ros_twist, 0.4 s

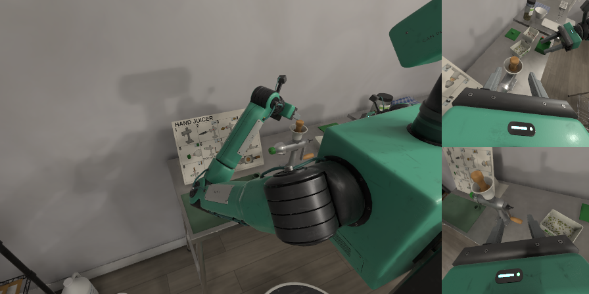R 476 -332 249, 70 43 -57, 53 -85 1, 52. L 529 -75 348, 27 -77 -57, -94 -33 0, 60. Base. Camera -125 473 796, 75 -29 -60, -37 -93 -1

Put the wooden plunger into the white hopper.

finished: true
